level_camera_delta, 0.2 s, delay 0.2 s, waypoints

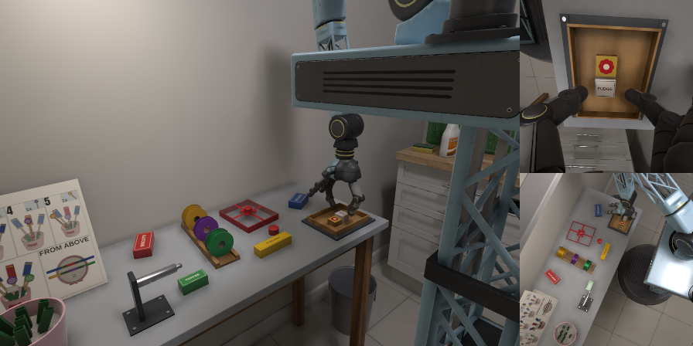R 260 484 952, -1 100 -1, -57 0 82, 56, tips 0 -41 176, 30 124 157, 0 39 178, -30 125 157. Camera 546, -2 34 94, 100 5 0

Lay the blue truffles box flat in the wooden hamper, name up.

R478483530493524514535t500481500i500500501m500519500r500500500
